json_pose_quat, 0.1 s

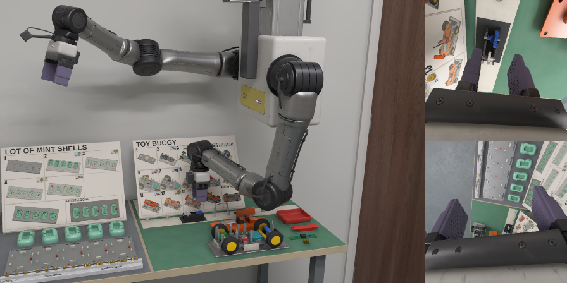R 703 20 1334, 29 11 -95, 34 -94 0, 94. L 231 -124 876, 0 0 -100, 0 100 0, 39. Base. Camera 659 1393 1496, -29 -92 -25, -96 29 2
{"right": {"position": [0.703, 0.020, 1.334], "rotation": [0.028, -0.973, -0.173, -0.153], "gripper": 0.094}, "left": {"position": [0.231, -0.124, 0.876], "rotation": [0.000, 0.000, 1.000, 0.001], "gripper": 0.039}, "base": [0.000, 0.000, 0.000]}

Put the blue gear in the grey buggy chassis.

{"left": {"position": [0.231, -0.124, 0.873]}}
